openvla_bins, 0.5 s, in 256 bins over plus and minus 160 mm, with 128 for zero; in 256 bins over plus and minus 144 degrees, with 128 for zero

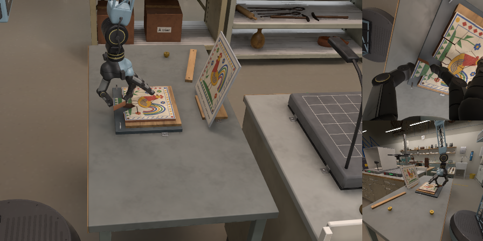R -237 -80 1700, -4 80 60, 87 -26 41, 37, tips 0 -31 176, 30 126 155, 0 29 178, -30 126 155. Base. Camera 1013, 7 -81 -58

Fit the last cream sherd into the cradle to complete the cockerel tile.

128 129 128 128 128 128 37 128 128 128 128 128 128 128 128 128 128 128 128 128 128 128
